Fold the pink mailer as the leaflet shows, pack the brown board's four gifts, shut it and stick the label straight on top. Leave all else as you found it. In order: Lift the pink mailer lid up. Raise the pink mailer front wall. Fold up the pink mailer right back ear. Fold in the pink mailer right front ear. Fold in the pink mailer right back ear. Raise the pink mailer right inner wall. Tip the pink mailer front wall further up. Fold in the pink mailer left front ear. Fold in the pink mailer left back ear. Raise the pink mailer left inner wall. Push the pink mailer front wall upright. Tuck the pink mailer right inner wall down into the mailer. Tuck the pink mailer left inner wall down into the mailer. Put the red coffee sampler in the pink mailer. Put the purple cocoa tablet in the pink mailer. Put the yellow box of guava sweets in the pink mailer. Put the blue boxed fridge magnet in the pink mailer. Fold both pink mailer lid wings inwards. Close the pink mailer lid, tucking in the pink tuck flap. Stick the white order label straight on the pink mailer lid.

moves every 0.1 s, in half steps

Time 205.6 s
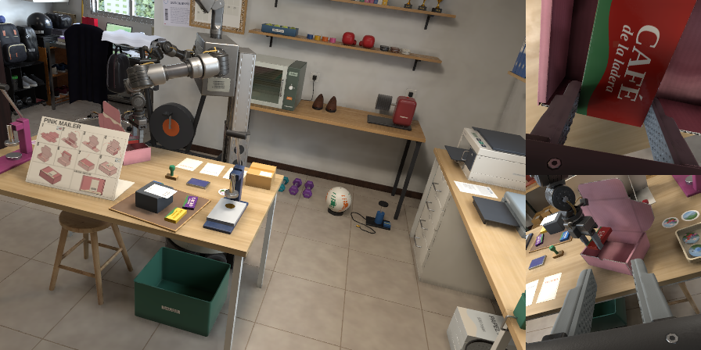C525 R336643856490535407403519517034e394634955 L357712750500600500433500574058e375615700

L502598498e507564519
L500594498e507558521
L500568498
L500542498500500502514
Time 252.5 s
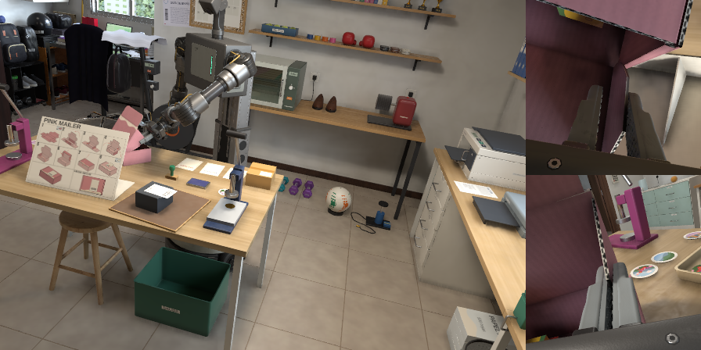C525 R329703770421494440439506579002e386688870 L362705733435545438570504429022e426649704

L533474520503506496500
L559452533509516491500
L562444508520534483500
L550446479529548478500
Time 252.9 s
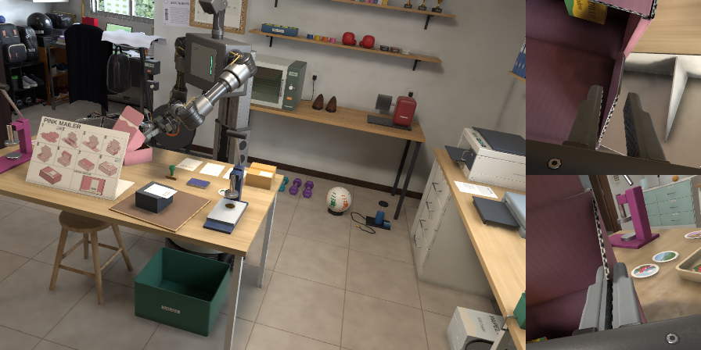C525 R329703770421494439439506579002e386688871 L371697737432553450562504421022e436651696

L527462472522536485500e607500423
Le556522485
L498496502500504500500e518530514
L497498504e511532521
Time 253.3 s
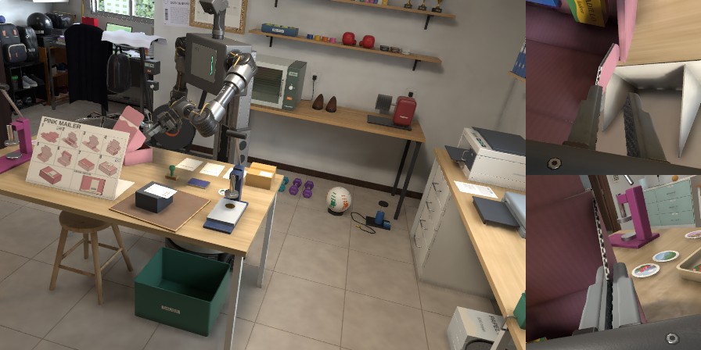C525 R330703770421494439439506579002e386688871 L375692733429562467549509413022e451653688

Le514536526
L506492487508510497540e537522503
L514474468519532491540e577504470
L518458449527550488540e598470435
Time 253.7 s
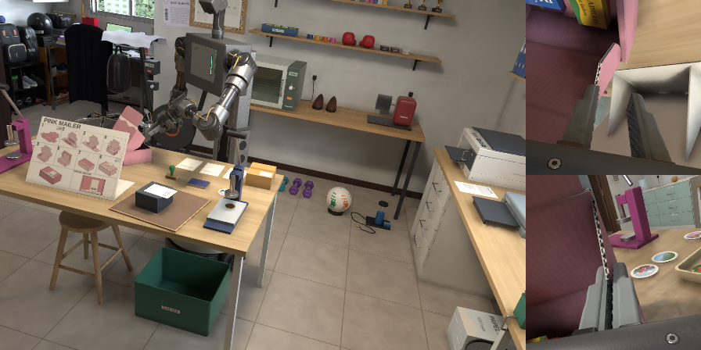C525 R329703770421494439439506579003e386688871 L376690731428565477540513409035e459658688

L504448441529560490540e597440421
L480442440528566496536
L450440444521572505500
R500500500 L431442449516576512500
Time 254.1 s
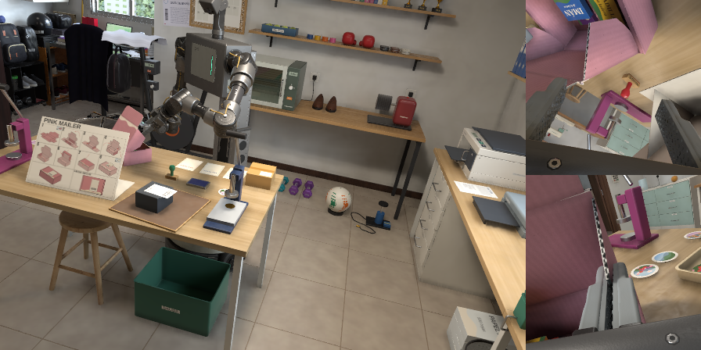C525 R329703770421494439439506579002e386688871 L373680719431569522497529404085e474645674

L418448462506576517500
L417456479497572523500e410436490
L421474512487570526500e394440504
L429494544479566525500
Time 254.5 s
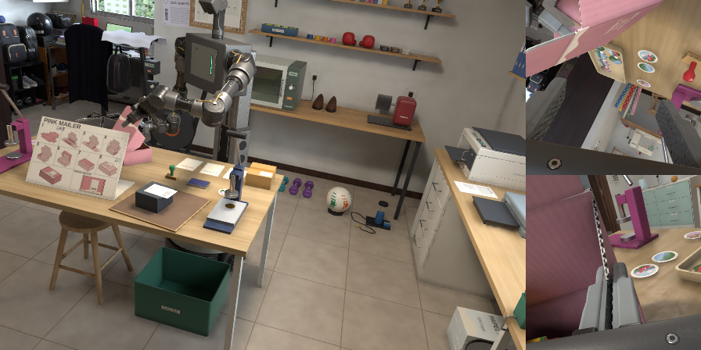C525 R329703770421494439439506579002e386688871 L357671715443560556446524419085e458633672

L431510574480552517500
L436514581485534510500
L475512572491518505500
L521506550
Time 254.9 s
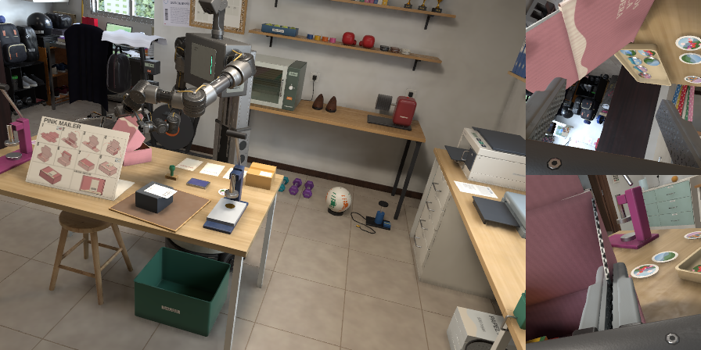C525 R329703770421494439439506579002e386688870 L345674730455562564423510436085e438629680

L540506529
L533512520502498500500
L523518519
L519522520
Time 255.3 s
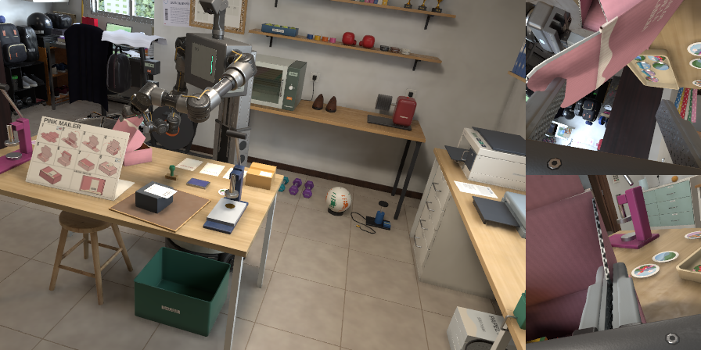C525 R330703770421494439439506579002e386688870 L352676735454562564424510436085e444634679

L518528518
L520536516500500498503
L515544510
L509548507
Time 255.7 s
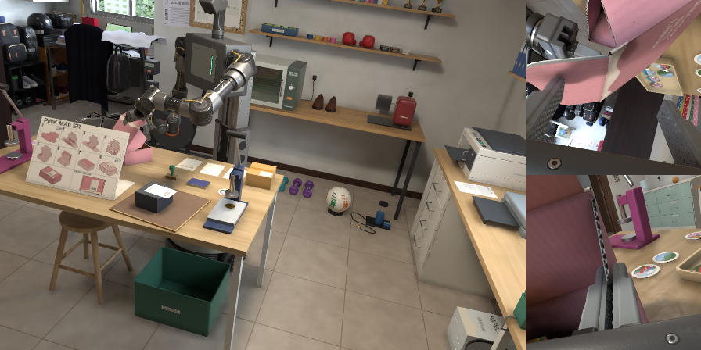C525 R330703770421493439439506579003e386688870 L355681738455562564424511436088e446638680

L503548504
L500546500500500500503
R498498500502502500506 L496542497
L493538493
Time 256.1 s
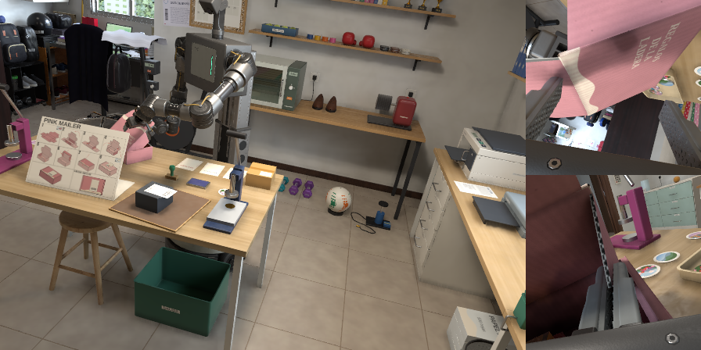C525 R329703770421493439439506579003e386688871 L355689739455561566424513436091e447642682

L491530491496500501500
L493520495
R502500500 L498508500494498501500
L504500503494498501504
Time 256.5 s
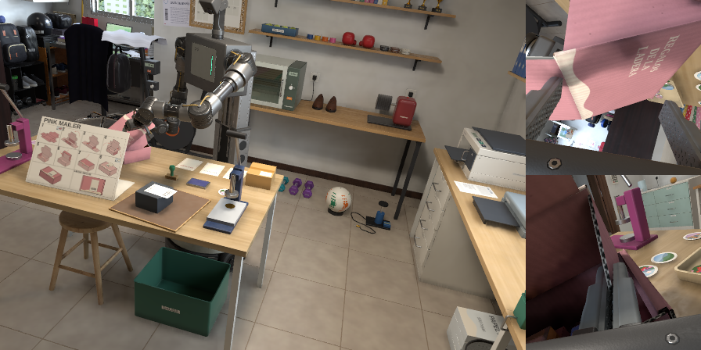C525 R329703770420494440440506579003e386688870 L355691738456561566423514437091e446642682

L509492507498498498500
L511486509501498496508
L514494512503500496500
L514504514502500498500
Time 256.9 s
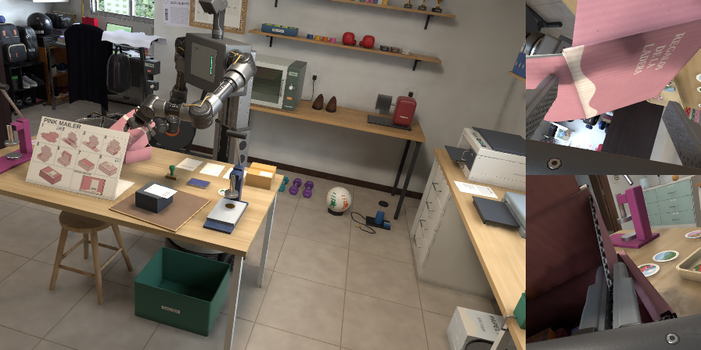C525 R329702770421494439439507579003e386688871 L357689740457561566424516436098e447642682

L508514513
L498516512498500500495
L495514509491500509500e504506501
L495514505483500520492e520510495
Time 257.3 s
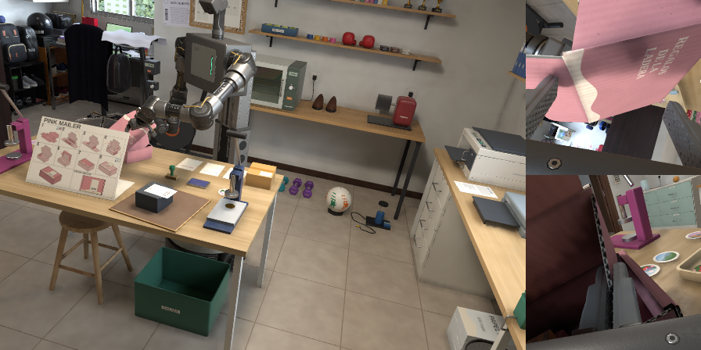C525 R329703770421493439439507579003e386688871 L357691742457561566424514437098e447644682

R500498498 L496516499475500527500
L493522493472498532492
L491528491472496530500
L488532487473496526494
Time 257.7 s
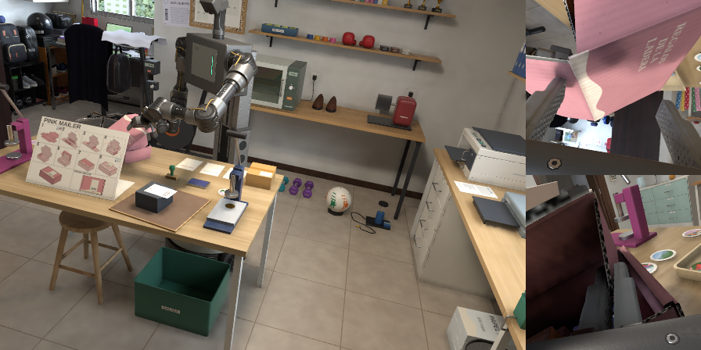C525 R329703770420495440440507580004e386688870 L358691743446561558423492437085e453646681

R502498498498498502506 L486530486480496517500
L488528487
hold
hold
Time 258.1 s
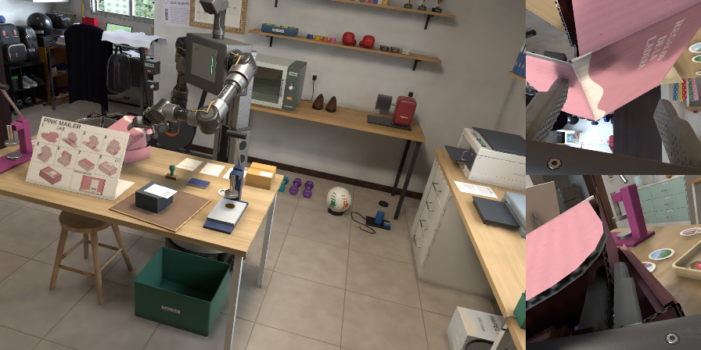C525 R329703770419496441441508580004e386688870 L358691743443560556423485438081e455648681

hold
hold
L490512487
L491498489
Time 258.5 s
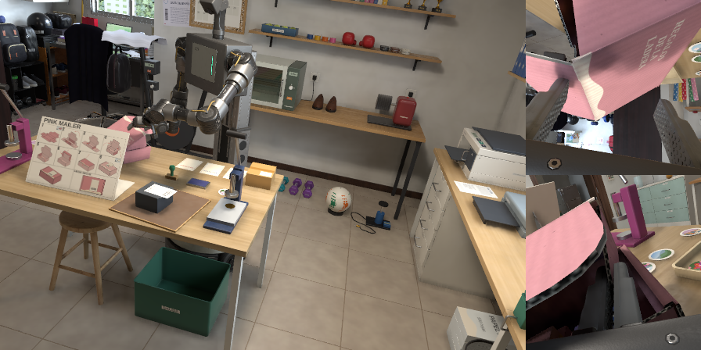C525 R329702770419496441441508580003e386688870 L358691743443560556423485438080e455647681

L488484487
R503500496 L488476485
L486468486
R502498498500498502506 L488462485
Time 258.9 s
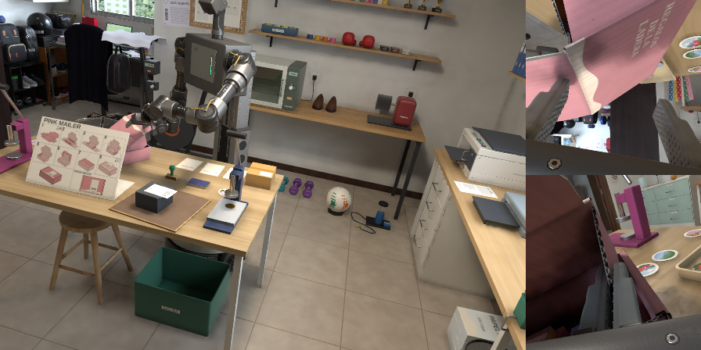C525 R329703770421495439439507579003e386688871 L355687740441561553425482437079e454645680

R502498500 L492460483
R500500502 L497460480
L510454470
L529452462
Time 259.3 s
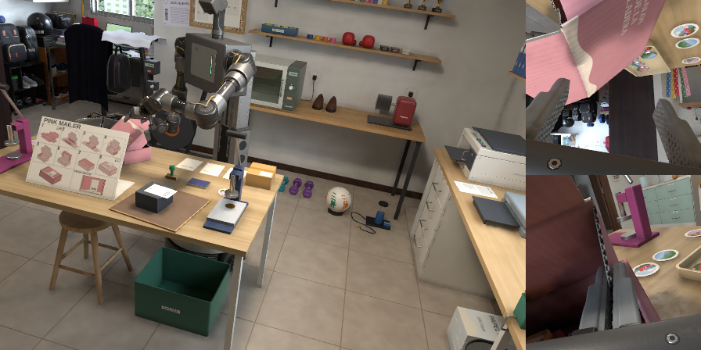C525 R329703770421495439439507579003e385688871 L355678736441561552425481437079e454639676

L550456449
L561466446
L543480460
L518494486
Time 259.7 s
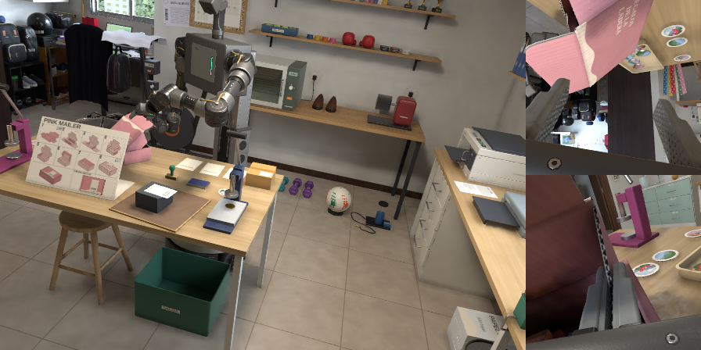C525 R329703770421495439439507579002e385688871 L366671726440561552425480437079e465634670

hold
hold
L498500500
hold
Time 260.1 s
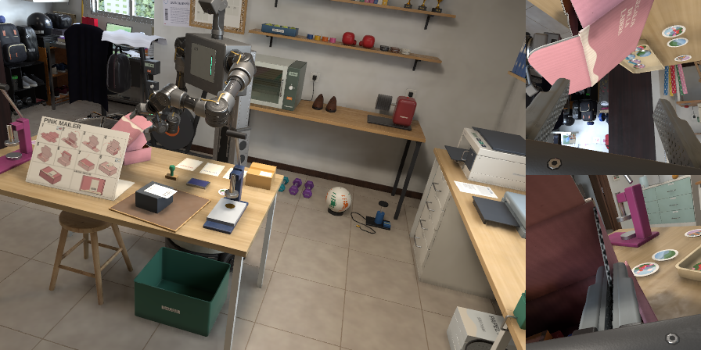C525 R329703770421495439439507579003e385688871 L365671726441561552425481437079e465634670

L509506505499504510492e514506500
R500506500 L529524524493514535500
R498510502 L550540540487524558500
R499512504 L558544545485526571492
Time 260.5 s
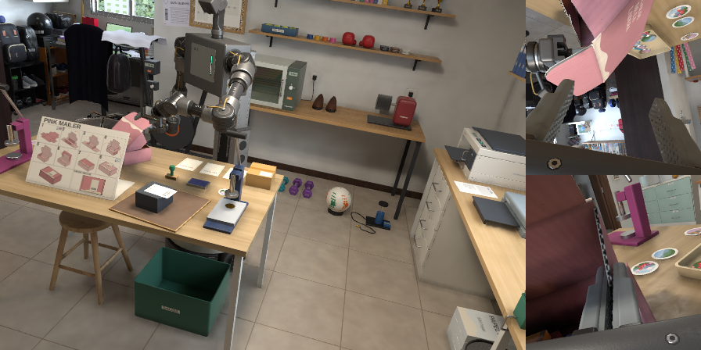C525 R329704770421495439439507579003e386688871 L370675731434550556425461446071e476642672

R499510504 L551538538483524573500
R497512504 L541538537484520575492
R494512503e495500495 L527536537482520575500
R496506503500502502500e495502495 L509534539482518575492
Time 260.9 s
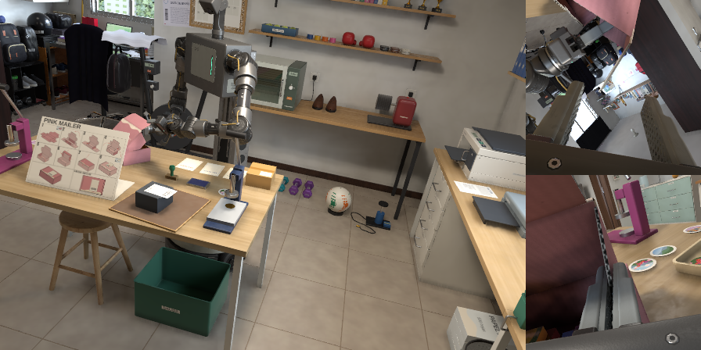C525 R328706771421495439438507579003e385688871 L379683739425520563449422464055e492656681

L492526531483514567500
L492518519489508540492
hold
L500500502500500502495
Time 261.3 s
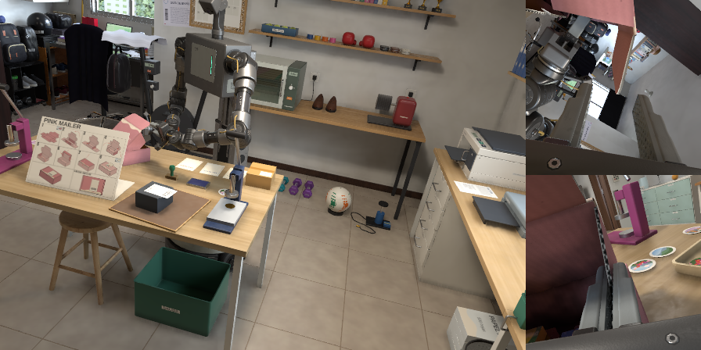C525 R328706771421494439439507579002e385688871 L378686743426502567474407474039e490662686

hold
hold
hold
L473498512500506500496
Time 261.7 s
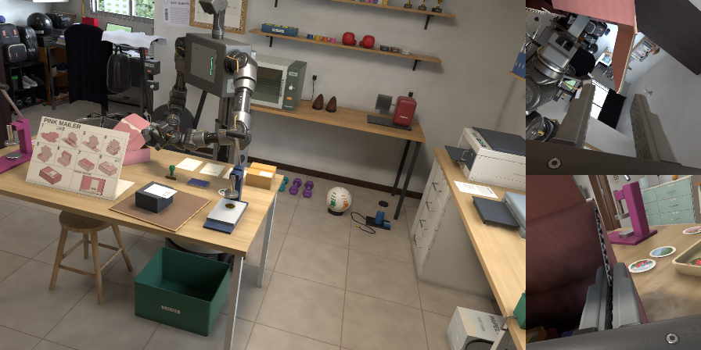C525 R328706771421494439439507579002e385688871 L378686743426502567474407473030e490662686

L449496525500510498486
L444498534500508498500
R498502500 L456502534500504498496
L475502523
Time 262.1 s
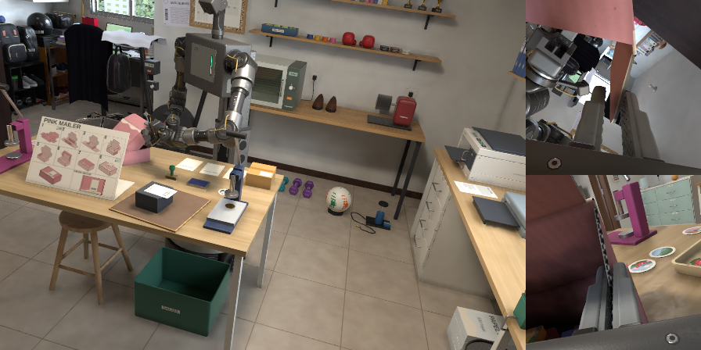C525 R328706771421494439439507579002e385688871 L368686750430502571472407475016e479664688

L489498511
hold
hold
hold
L500500500500498500484
